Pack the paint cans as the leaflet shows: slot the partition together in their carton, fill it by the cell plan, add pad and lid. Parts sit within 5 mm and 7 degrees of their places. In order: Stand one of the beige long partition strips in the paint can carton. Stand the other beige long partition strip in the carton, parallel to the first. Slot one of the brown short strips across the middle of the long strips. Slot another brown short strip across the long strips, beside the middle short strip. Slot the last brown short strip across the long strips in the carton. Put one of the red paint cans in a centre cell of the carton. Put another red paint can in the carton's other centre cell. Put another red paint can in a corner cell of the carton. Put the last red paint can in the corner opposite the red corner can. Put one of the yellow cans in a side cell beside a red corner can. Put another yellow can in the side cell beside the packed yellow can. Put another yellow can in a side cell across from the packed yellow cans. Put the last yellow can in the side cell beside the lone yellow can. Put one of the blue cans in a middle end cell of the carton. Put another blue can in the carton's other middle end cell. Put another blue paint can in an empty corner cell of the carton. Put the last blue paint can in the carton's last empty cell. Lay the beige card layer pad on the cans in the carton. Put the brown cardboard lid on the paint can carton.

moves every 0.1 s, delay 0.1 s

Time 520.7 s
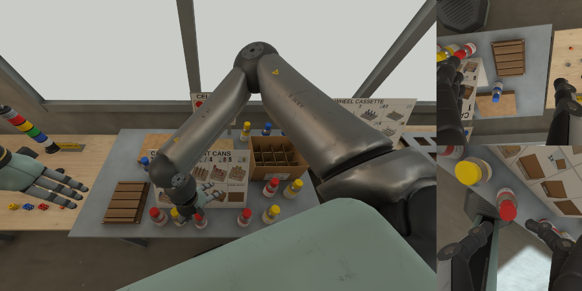C552 R476652294506600506571492570046t500467645i523603629m500531646r477603629e517544334 L382607295500600500402500519126t500576645i523426647m500426647r477426647e357520228

hold
hold
R502509499t500502500m500499500
R503519498t500504499i500499501m500495499r500498501
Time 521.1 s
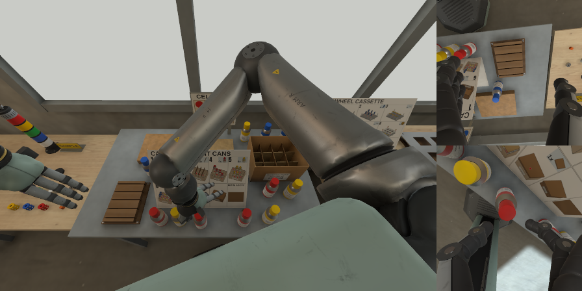C552 R476652294506600506571492570046t500467645i523603629m500531646r477603629e517544334 L382607295500600500402500519126t500576645i523426647m500426647r477426647e357520228

R504525497t500502500m500499500r500499500
R503525498
R502522499r500501499
R501516499r500500501
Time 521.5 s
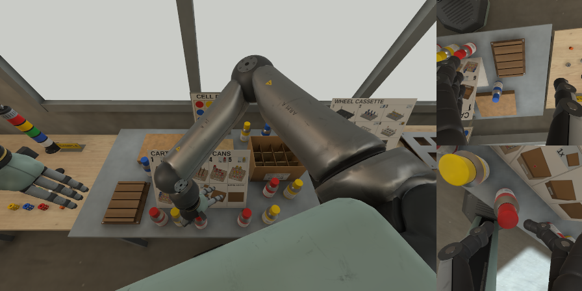C552 R477661293506600506571492570042t500469645i523602630m500529646r477602629e516552334 L382607295500600500402500519126t500576645i523426647m500426647r477426647e357520228

R502509499i500501499
Rr500500501
hold
Rt500502500m500499500
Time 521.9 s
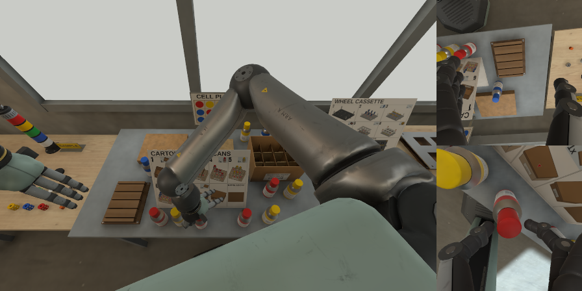C552 R477666293506600506571492570042t500469645i523602629m500529646r477602629e515555334 L382607295500600500402500519126t500576645i523426647m500426647r477426647e357520228

Rt500506500m500495500r500501499
Rt500509500m500492500
Rt500511500m500489500
Rt500505500m500496500
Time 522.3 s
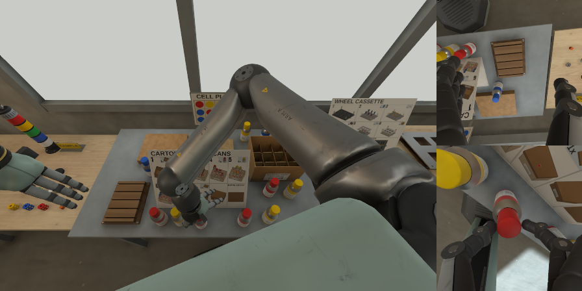C552 R477666293506600506571492570032t500474645i523603629m500524646r477601631e515555334 L382607295500600500402500519126t500576645i523426647m500426647r477426647e357520228

Rt500502499
Rt500506497i500496503m500490496r500499500
Rt500511496i500494505m500482494r500496503
Rt500513496i500494505m500480493r500493505
Rt500513496i500494505r500494504
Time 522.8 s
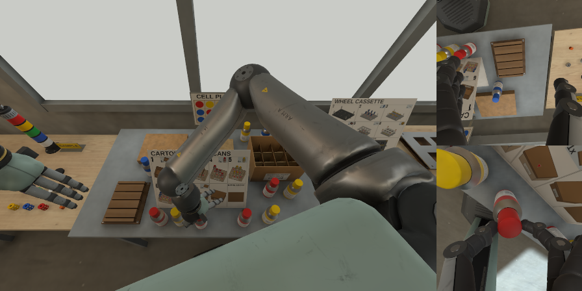C552 R477666293506600506571492570029t500476645i523600631m500523646r477598633e515555334 L382607295500600500402500519126t500576645i523426647m500426647r477426647e357520228

Ri500494505r500496503
Ri500493505
Ri500493504r500501500
R501496499i500493504
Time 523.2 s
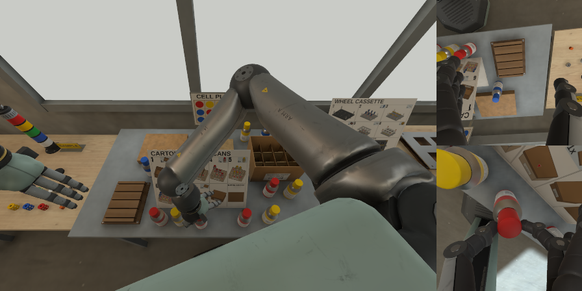C552 R477666293506600506571492570028t500477645i523593637m500522646r477588640e515555334 L382607295500600500402500519126t500576645i523426647m500426647r477426647e357520228

R502484500500501500500i500493504
R502468501500504500500i500493504r500499501e503474502 Le501500502
R505450503500507500500i500493504r500497502e511461503
R509439506500511500500i500493503e516444500
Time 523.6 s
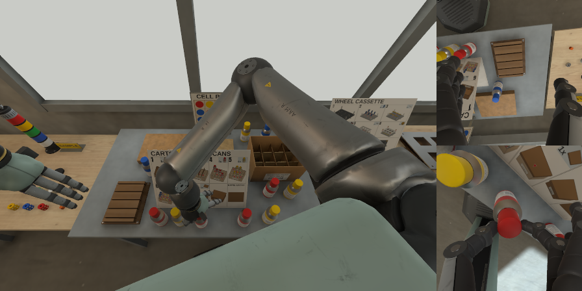C552 R477659293506600506573492568028t500477645i523585642m500522646r477589640e516550334 L382607295500600500402500519126t500576645i523426647m500426647r477426647e357520228

R516438511500513499500r500499500e527441500
R521440516500514499500e539450500
R527442523500516500500r500499500e551448496
R531446527500517500500r500496502e558450492
